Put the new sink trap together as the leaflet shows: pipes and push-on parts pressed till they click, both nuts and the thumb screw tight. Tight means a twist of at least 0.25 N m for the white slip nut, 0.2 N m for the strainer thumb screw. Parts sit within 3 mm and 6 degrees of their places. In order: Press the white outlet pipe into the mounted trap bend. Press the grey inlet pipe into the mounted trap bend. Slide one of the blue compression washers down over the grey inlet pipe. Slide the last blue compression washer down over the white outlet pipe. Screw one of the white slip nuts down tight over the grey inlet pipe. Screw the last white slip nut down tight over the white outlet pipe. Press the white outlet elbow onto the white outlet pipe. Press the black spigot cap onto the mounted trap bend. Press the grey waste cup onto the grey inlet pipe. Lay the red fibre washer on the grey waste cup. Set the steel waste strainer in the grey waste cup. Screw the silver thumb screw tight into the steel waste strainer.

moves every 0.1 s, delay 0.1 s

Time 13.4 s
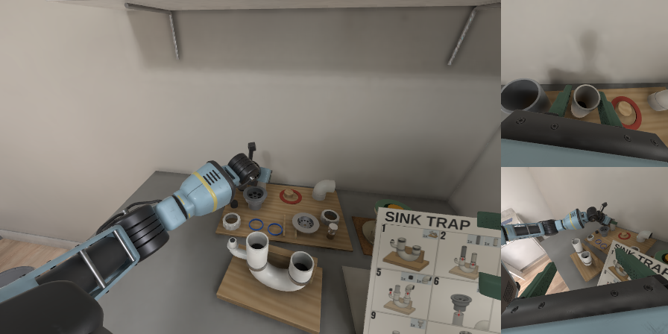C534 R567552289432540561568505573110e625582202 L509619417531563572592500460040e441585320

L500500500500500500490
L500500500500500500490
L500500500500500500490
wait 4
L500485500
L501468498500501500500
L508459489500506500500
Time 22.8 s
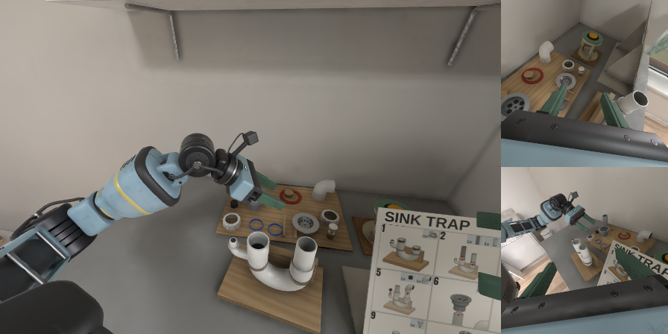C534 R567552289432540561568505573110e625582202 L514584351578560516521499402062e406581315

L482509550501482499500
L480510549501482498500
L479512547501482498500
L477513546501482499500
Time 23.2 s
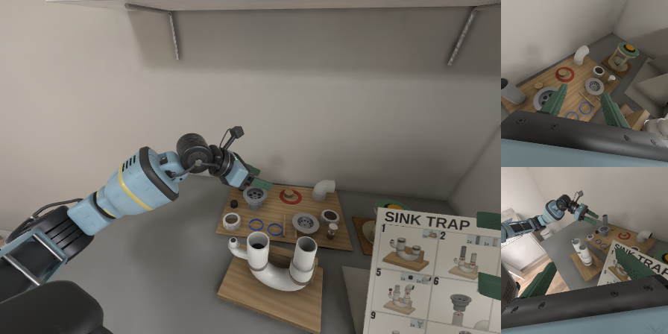C534 R567552289432540561568505573110e625582202 L506588373573558537546500411062e405582314

L476514545501482499500
L475516544502482499500
L475518542502482499500
L477521539501482499500
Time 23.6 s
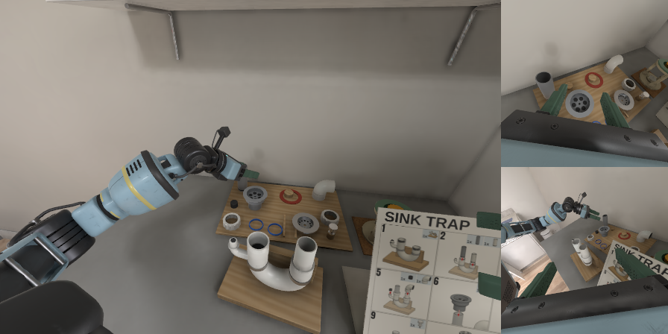C534 R567552289432540561568505573110e625582202 L495594392561556556568500427062e406584314

L479523536501482499500
L486522529502482499500
L492519521502483499500
L498511510501490499500
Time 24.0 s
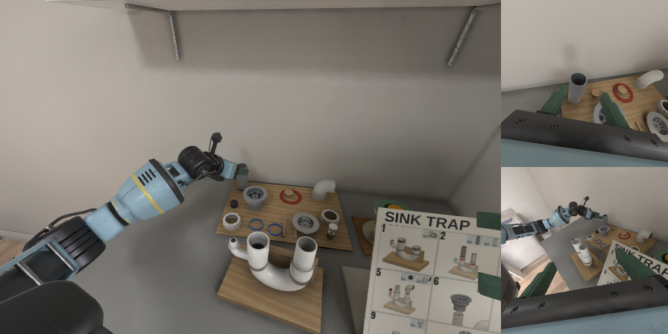C534 R567552289432540561568505573110e625582202 L486604408544554572585500447062e411589313

L500504503
hold
hold
hold
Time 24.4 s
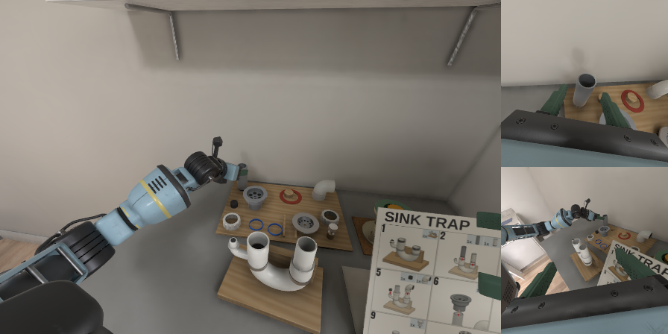C534 R567552289432540561568505573110e625582202 L485607410538553576589500455062e414591313

hold
L501500499
hold
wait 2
L505508510
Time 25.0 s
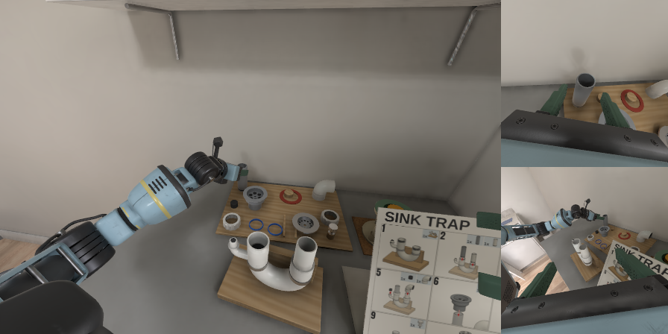C534 R567552289432540561568505573110e625582202 L485607410538553576589500455062e414591313

L510516519
L512519521
L509516518
L506511512501499500500
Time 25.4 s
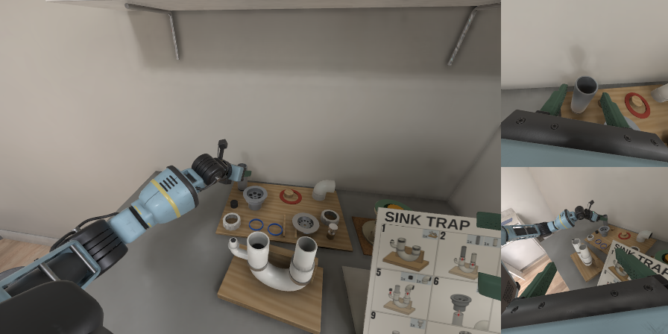C534 R567552289432540561568505573110e625582202 L489612416538553575589500455062e421591315

L504507507
L502504504
hold
hold
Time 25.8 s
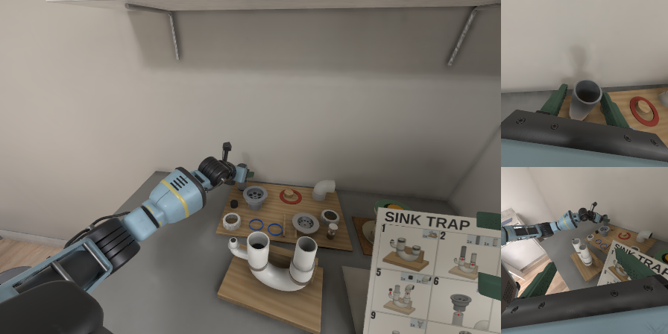C534 R567552289432540561568505573110e625582202 L491616420538553576590500456062e426591316

L500500499500500500460
L499500500500500500460
L499500500500500500460
L500500500500500500460
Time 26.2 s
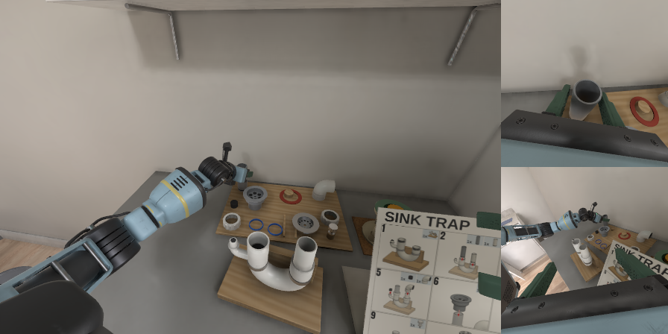C534 R567552289432540561568505573110e625582202 L491616420538553576590500456045e426591316

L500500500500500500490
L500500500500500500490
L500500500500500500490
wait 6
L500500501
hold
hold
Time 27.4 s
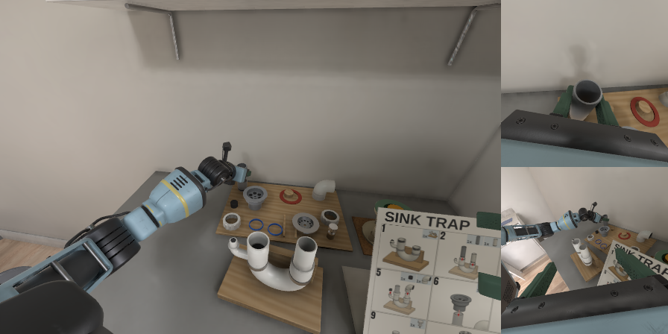C534 R567552289432540561568505573110e625582202 L491616421538553576590500456039e426591316

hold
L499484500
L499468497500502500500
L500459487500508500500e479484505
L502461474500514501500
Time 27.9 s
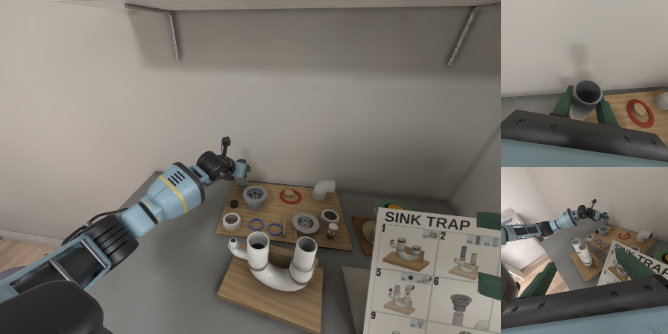C534 R567552289432540561568505573110e625582202 L490609420539553576589500455039e424589317

L501465462500517500500
L501471454499518500500
L501476450499518500500
L501478448499518500500
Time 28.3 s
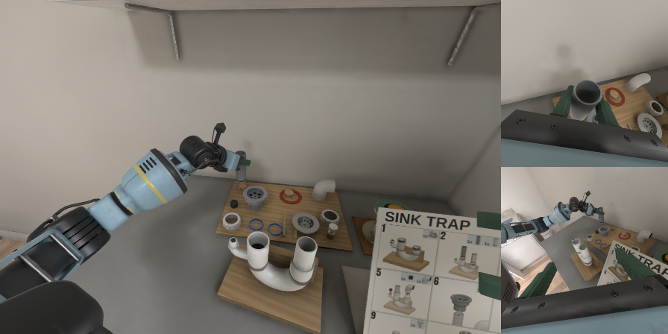C534 R567552289432540561568505573110e625582202 L491593405554553565577500436039e410584316

L501481447499518500500
L500482446500518500500
L500484446500518500500
L500485446499518500500
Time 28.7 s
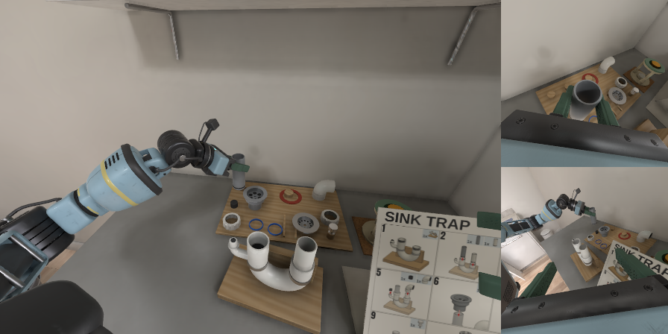C534 R567552289432540561568505573110e625582202 L492584383569553549558501418039e396579311

L500486445499518500500
L500486445500518499500
L500487444500518500500
L500488444499518500500
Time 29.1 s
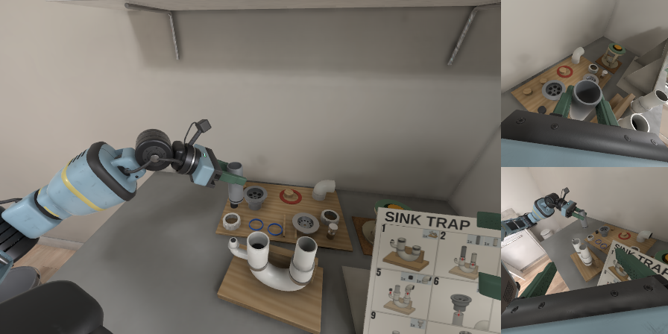C534 R567552289432540561568505573110e625582202 L492578359580553529534501406039e386574306

L500489444499518500500
L500490444499518500500
L500490443500518500500
L500492443500518499500
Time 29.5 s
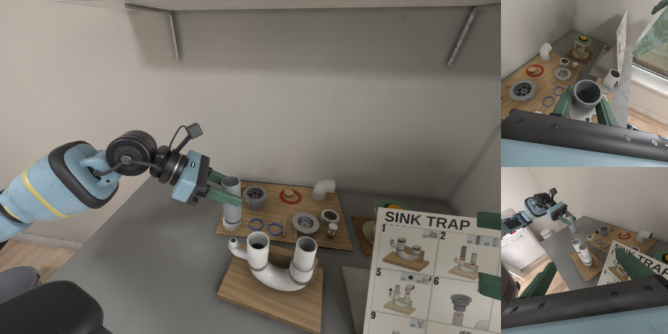C534 R567552289432540561568505573110e625582202 L492573335584553508509500400039e379569302

L501494445499518499500e494494496
L502496448499518500500
L504502460500518500500
L505507473500517500500
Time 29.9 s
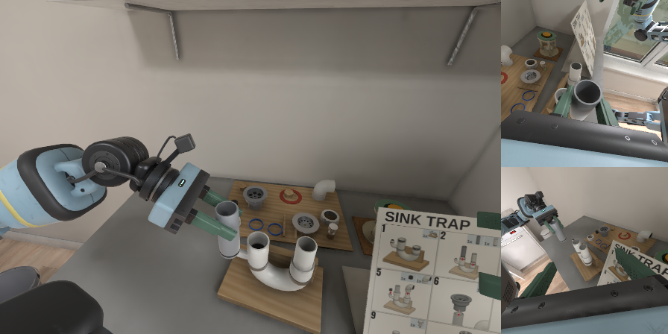C534 R567552289432540561568505573110e625582202 L493570311583553485482500402039e377566300

L504506486499511500500
hold
hold
hold
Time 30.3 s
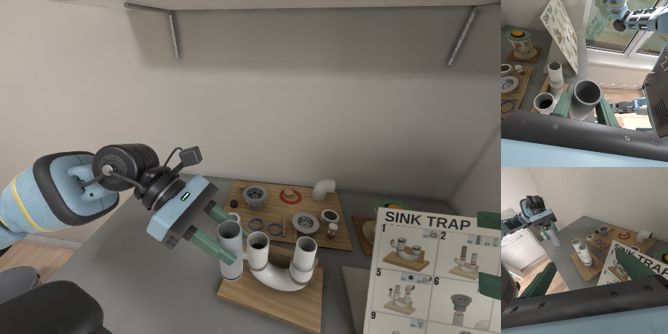C534 R567552289432540561568505573110e625582202 L494572304580553471466500406039e381571302

L510500516
L520500531
L524501535
L522500532501499500500
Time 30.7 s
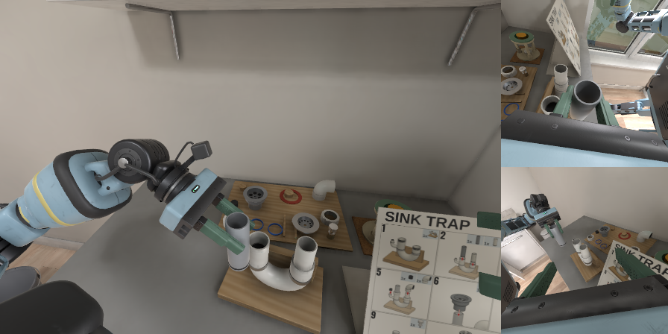C534 R567552289432540561568505573110e625582202 L498572310580553471466499406039e388575307

L518500527
L513500521
L507504512
L503507505
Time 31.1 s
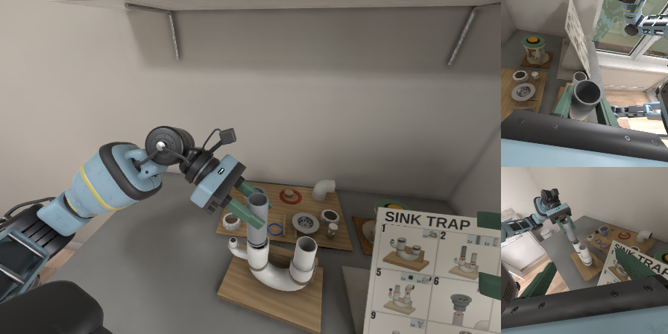C534 R567552289432540561568505573110e625582202 L506572322580553472467500406039e399579313

L500509501
L500509500
L500510499
L500510499
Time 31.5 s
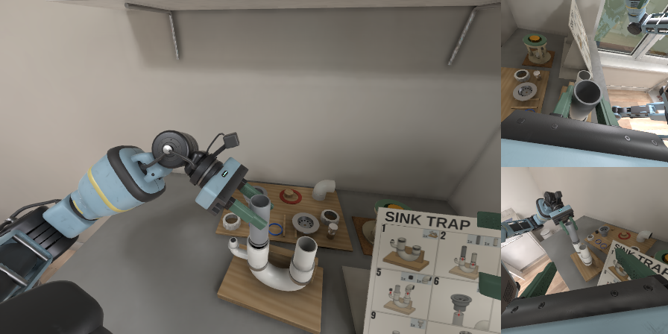C534 R567552289432540561568505573110e625582202 L507576323580553472467500405039e399580312

hold
hold
L500500500
hold
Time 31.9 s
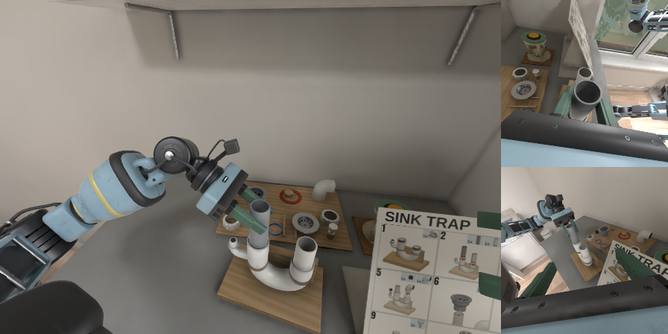C534 R567552289432540561568505573110e625582202 L507578323580553472467500406039e399581311

L500502500
L500511500
L500521500
L501521500501500501500
L501517500501500503500
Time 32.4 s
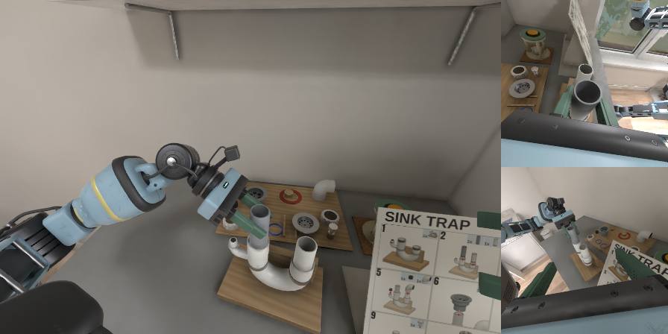C534 R567552289432540561568505573110e625582202 L507583323580553472467500406039e398583310

L502518499501500504500
L503522500501501505500
L503523499
L503521499
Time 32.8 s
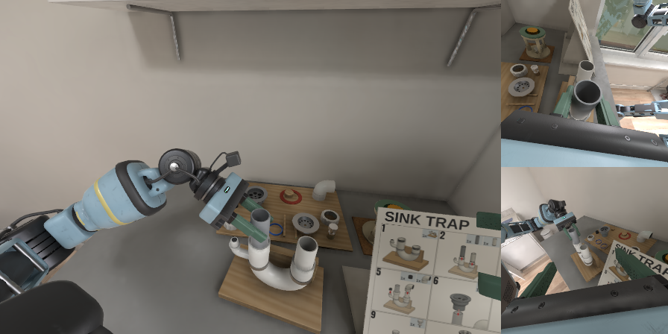C533 R567552289432540561568504573110e625582203 L507585324580553473467501405039e398584310

L502515500501501504500
L501509500500501502500
L501508500
hold
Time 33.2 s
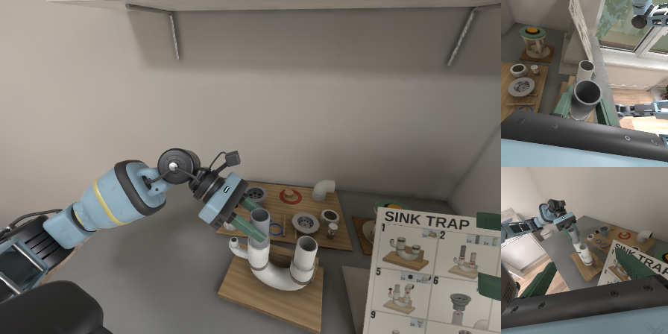C534 R567552289432540561568505573110e625582203 L507585324580553473467501405039e398583310

hold
hold
L501502500500501501500
L500497500499501500500
L500496500
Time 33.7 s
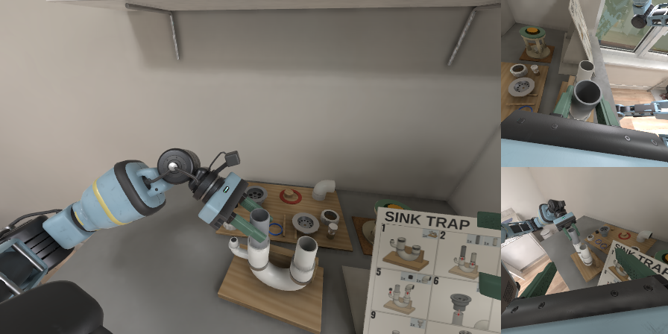C534 R567552289432540561568505573110e625582203 L507585323580553473467501405039e398583310

hold
L500496499
hold
hold
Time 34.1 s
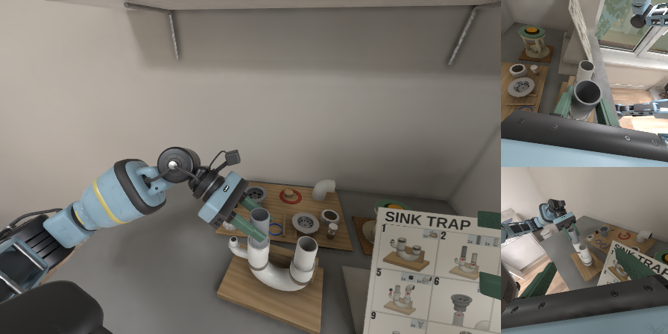C534 R567552289432540561568505573110e625582202 L507584323580554472467500406039e398583310

L500499500
L500501500500500499517
hold
L499503500
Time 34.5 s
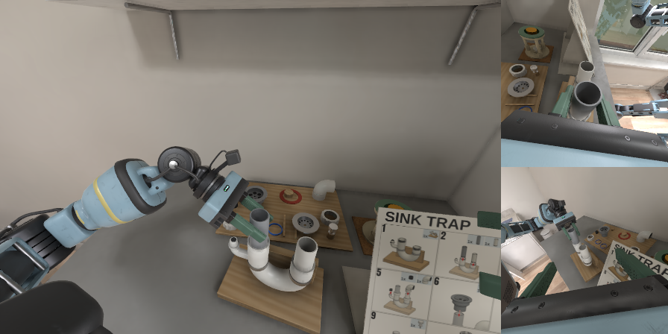C534 R567552289432540561568505573110e625582202 L507584323580553472467500406049e398583310

hold
hold
hold
hold
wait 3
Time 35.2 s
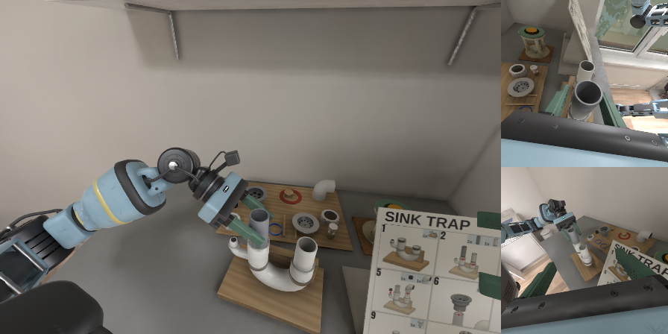C534 R567552289432540561568505573110e625582202 L507585323580553472467500406056e398583310

L489490504
L477480510500499500500
L469481521500494501500
L468491531501489503500
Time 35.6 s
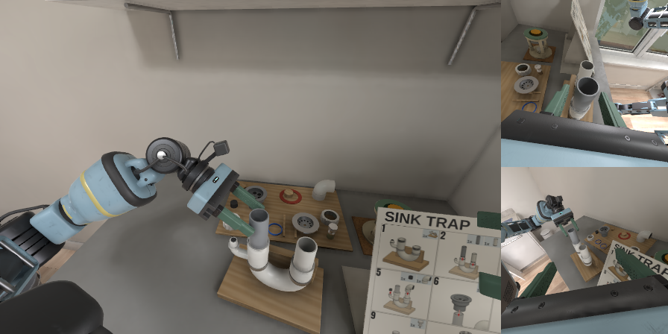C534 R567552289432540561568505573110e625582202 L500579326580553473468500405056e394581309

L474509539501486504500
L482525544501484505510
L489535544500483505500
L493540542500483505500
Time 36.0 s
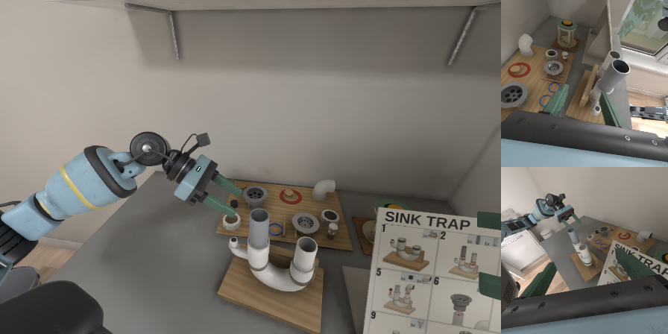C534 R567552289432540561568505573110e625582202 L490585344581559492490500401065e387576305

L498544537500483505500
L503547532500483506500
L507547528500483506500
L511545523500483505500
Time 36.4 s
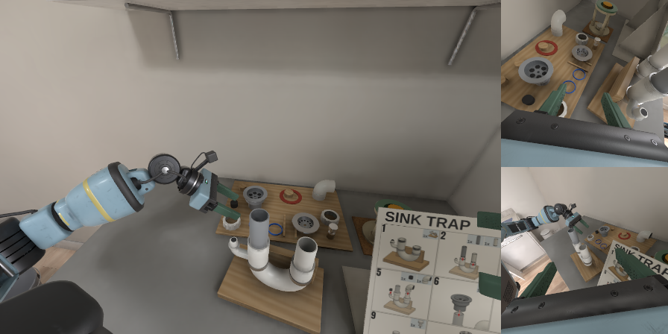C534 R567552289432540561568505573110e625582202 L489604359575565511515500401066e389580305

L511539516499483505500
L510530510499484504500
L506516505500490502500
L503506501500496501500
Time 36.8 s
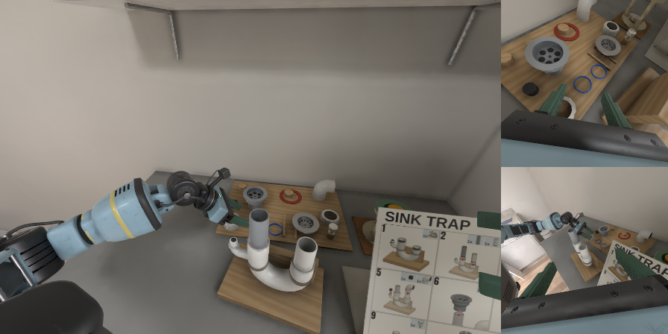C534 R567552289432540561568505573110e625582202 L493620366566570527538500407066e395587306

hold
hold
hold
hold
L512511504
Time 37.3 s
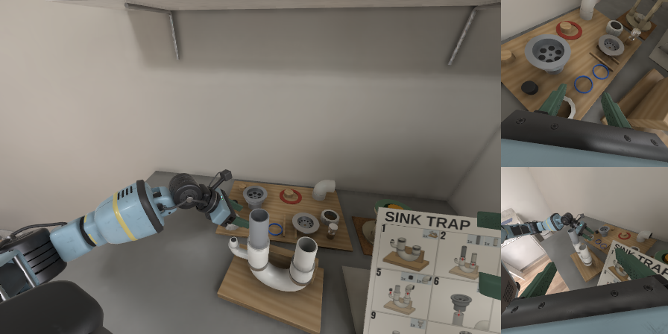C534 R567552289432540561568505573110e625582202 L493620366565570528539500408066e395588306

L523522509e523512507
L523525509
L517519508
L511514504
